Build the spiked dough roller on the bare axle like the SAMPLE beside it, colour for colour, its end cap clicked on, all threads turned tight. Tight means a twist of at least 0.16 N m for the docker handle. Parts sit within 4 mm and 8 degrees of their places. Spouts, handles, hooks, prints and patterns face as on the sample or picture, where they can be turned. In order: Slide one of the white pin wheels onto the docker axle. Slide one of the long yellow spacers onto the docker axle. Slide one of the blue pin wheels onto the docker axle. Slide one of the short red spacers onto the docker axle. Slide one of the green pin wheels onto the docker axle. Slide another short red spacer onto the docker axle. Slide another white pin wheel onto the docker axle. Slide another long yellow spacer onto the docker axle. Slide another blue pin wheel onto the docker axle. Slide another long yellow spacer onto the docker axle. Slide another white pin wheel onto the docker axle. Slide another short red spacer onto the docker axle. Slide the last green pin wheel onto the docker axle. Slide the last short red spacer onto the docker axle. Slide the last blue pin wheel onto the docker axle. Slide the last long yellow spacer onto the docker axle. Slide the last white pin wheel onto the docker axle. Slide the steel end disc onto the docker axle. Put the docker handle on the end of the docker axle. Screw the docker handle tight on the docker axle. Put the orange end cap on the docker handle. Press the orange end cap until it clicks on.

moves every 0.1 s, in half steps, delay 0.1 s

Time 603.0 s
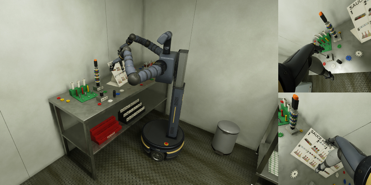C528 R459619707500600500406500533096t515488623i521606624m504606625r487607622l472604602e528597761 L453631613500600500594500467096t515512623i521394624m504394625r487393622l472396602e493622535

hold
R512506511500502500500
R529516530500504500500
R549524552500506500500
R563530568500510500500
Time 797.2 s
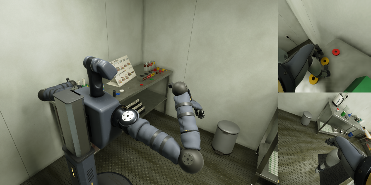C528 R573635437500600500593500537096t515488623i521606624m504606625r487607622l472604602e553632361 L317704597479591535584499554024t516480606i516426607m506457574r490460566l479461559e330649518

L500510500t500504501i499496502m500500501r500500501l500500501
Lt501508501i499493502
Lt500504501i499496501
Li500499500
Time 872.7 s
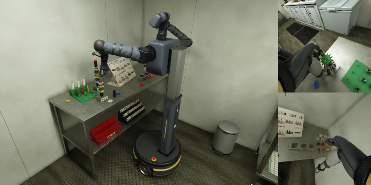C528 R559586727500600500462500592096t515488623i521606624m504606625r487607622l472604602e635582707 L414644605469595495461493592020t518478607i517430607m506455563r490457556l478458551e429567561

hold
hold
hold
hold
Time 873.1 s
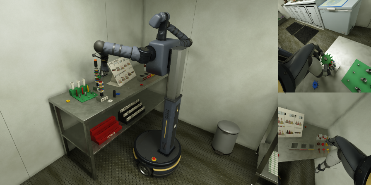C528 R559586727500600500462500592096t515488623i521606624m504606625r487607622l472604602e635583707 L414646605469595495461493592020t518478607i517430607m506455563r490457556l478458551e429568562

hold
hold
L500516500
L500532500
L500538500
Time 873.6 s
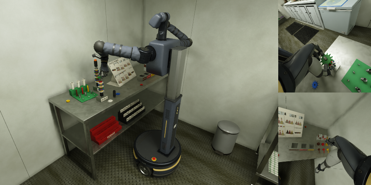C528 R559586727500600500462500592096t515488623i521606624m504606625r487607622l472604602e635583707 L414649605469595495461493592020t518478607i517430607m506455563r490457556l478458551e429568562

L500538500
L500530500
L500520500
L500510500
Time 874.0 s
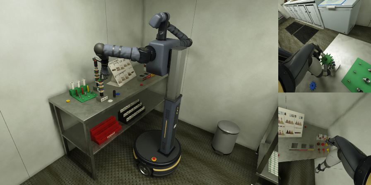C528 R559586727500600500462500592096t515488623i521606624m504606625r487607622l472604602e635583707 L414656605469595495461493592020t518478607i517430607m506455563r490457556l478458551e428573564

hold
hold
Lt499496499i500505499r500500501l500500501
Lt499500499i500500499m500501505r500502503l500500503
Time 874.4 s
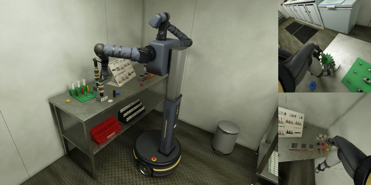C528 R559586727500600500462500592096t515488623i521606624m504606625r487607622l472604602e635583707 L414657605469595495461493592020t518478607i517430607m506455563r490457556l478458551e428574564

Lt497504500i499496500m500499507r500502506l501502506
Lt498505500i499494500m500501510r500502509l501502507
Lt499505500i499494500l500501503
Ll500500502
